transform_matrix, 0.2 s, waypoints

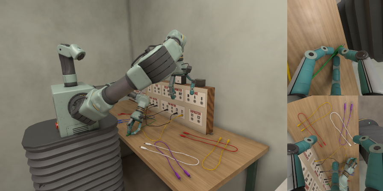R 448 -338 1151, 5 -5 -100, -74 67 -7, 95, tips 0 -56 146, 48 28 147, -47 28 147. L 344 23 835, -61 -17 -78, -75 -21 63, 15, tips 0 17 147, 13 -4 145, -15 -4 145. Base. Camera -70 -883 1330, 49 84 -24, 85 -52 -6
right matrix: -0.670 -0.741 0.048 0.448 -0.743 0.668 -0.045 -0.338 0.001 -0.066 -0.998 1.151; gripper: 0.095; thumb: 0.000 -0.056 0.146; index: 0.048 0.028 0.147; middle: -0.047 0.028 0.147
left matrix: 0.266 -0.748 -0.608 0.344 -0.964 -0.207 -0.168 0.023 0.000 0.631 -0.776 0.835; gripper: 0.015; thumb: 0.000 0.017 0.147; index: 0.013 -0.004 0.145; middle: -0.015 -0.004 0.145
base: 0.000 0.000 0.000

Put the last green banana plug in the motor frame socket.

right thumb: 0.000 -0.056 0.147; middle: -0.048 0.028 0.147
left matrix: 0.264 -0.748 -0.609 0.342 -0.965 -0.205 -0.165 0.023 -0.001 0.631 -0.776 0.829; gripper: 0.020; index: 0.016 -0.011 0.148; middle: -0.015 -0.011 0.148
